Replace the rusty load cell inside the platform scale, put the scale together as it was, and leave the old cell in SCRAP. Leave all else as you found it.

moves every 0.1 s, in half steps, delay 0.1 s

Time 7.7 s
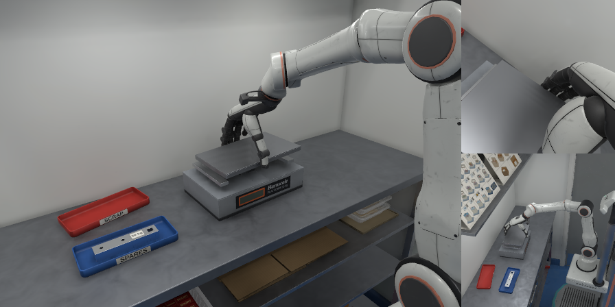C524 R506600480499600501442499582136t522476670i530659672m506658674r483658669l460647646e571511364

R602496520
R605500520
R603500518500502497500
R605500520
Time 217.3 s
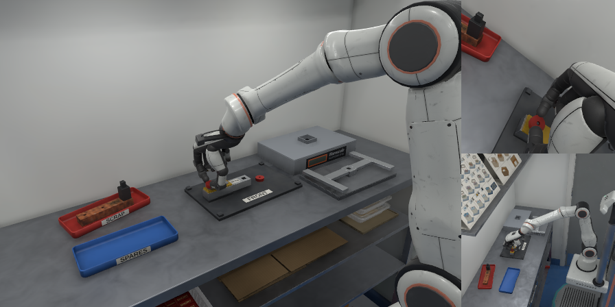C524 R481618465499600502443498582009t525545654i525587657m509564589r485561579l469560572e564512365

hold
R500500500
hold
R503500497
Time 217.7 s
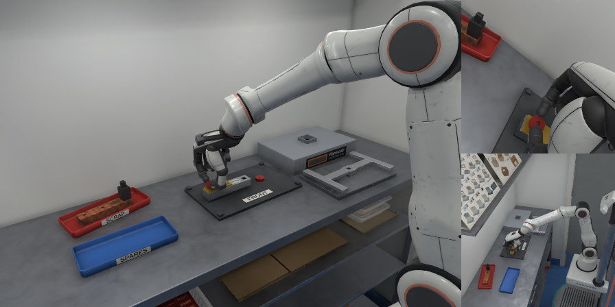C524 R481618465499600501443498582009t525545654i525586657m509564589r485561579l469560572e564512366

hold
R504500496
R504500499
R506500500
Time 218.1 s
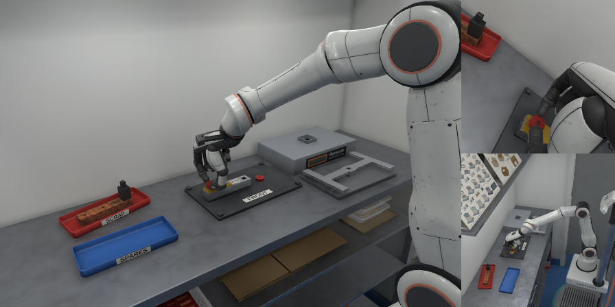C524 R481618465499600502443498582008t525546654i525587657m509564589r485561579l469560572e564512365

R504500501
R503500503
R501500501
R500500500
R501502499
